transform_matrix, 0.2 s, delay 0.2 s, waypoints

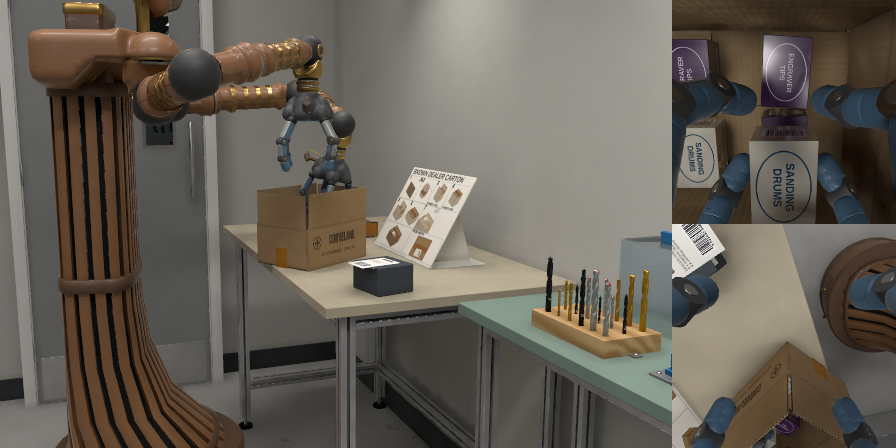R 479 -363 329, 0 0 -100, -61 80 0, 132, tips 0 -76 179, 75 0 179, 0 76 179, -75 0 179. L 565 16 149, -18 20 -96, 6 98 19, 68, tips 0 42 179, 42 0 179, 2 -46 179, -45 2 179. Base. Camera 285 -2208 467, 14 98 -16, 99 -14 0
right matrix: -0.796 -0.606 -0.003 0.479 -0.606 0.796 0.000 -0.363 0.002 0.002 -1.000 0.329; gripper: 0.132; thumb: 0.000 -0.076 0.179; index: 0.075 0.000 0.179; middle: 0.000 0.076 0.179; ring: -0.075 0.000 0.179
left matrix: -0.982 0.057 -0.182 0.565 0.020 0.980 0.198 0.016 0.190 0.191 -0.963 0.149; gripper: 0.068; thumb: 0.000 0.042 0.179; index: 0.042 0.000 0.179; middle: 0.002 -0.046 0.179; ring: -0.045 0.002 0.179
base: 0.000 0.000 0.000

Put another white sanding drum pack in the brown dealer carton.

right matrix: -0.796 -0.606 -0.003 0.479 -0.606 0.796 -0.001 -0.363 0.003 0.001 -1.000 0.329; gripper: 0.131; thumb: 0.000 -0.075 0.179; ring: -0.076 0.000 0.179
left matrix: -0.983 0.056 -0.176 0.565 0.021 0.981 0.192 0.016 0.183 0.185 -0.965 0.103; gripper: 0.066; thumb: 0.000 0.057 0.179; index: 0.057 0.000 0.179; middle: -0.022 -0.030 0.168; ring: -0.030 -0.022 0.168
